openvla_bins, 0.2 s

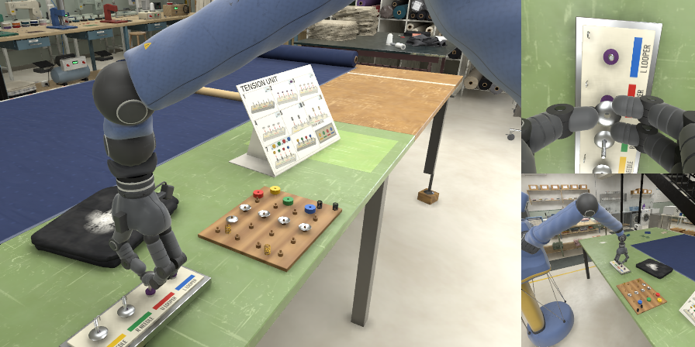R -206 188 777, 0 91 42, 86 22 -46, 12, tips 0 -21 160, 15 13 161, -15 13 161. Base. Camera 1422, 0 -90 -43

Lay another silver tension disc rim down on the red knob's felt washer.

128 131 130 128 128 128 0 128 128 128 128 128 128 128 128 128 128 128 128
